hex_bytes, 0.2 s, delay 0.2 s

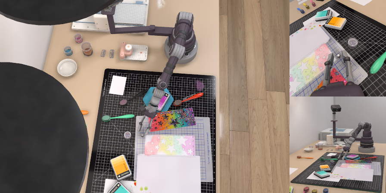R -40 1364 432, -36 64 -67, -88 0 48, 25. Camera 1419, -2 92 40, 100 2 0

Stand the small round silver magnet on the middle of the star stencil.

7CB8008398137FC7EBCDF
